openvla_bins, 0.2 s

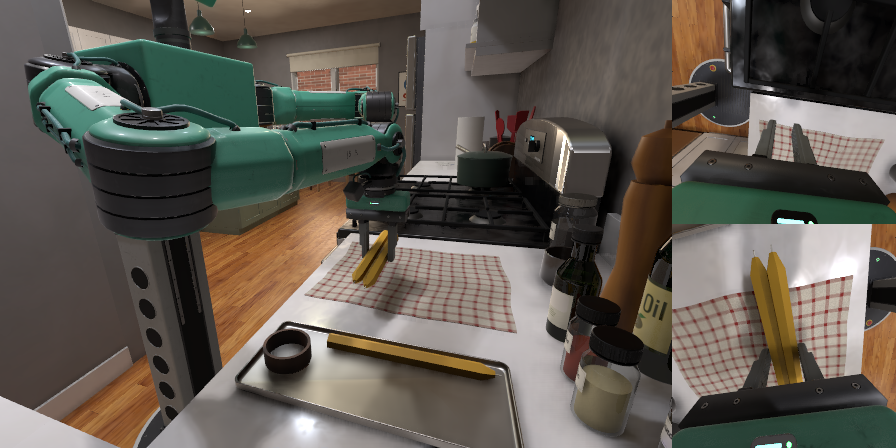R 83 56 635, 5 95 31, -93 -7 36, 40. L 115 -99 885, 4 95 31, 93 8 -36, 24. Base. Camera 320, -4 -95 -30

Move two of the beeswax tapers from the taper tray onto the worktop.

143 133 149 128 128 128 88 128 128 128 128 128 128 55 128 128 128
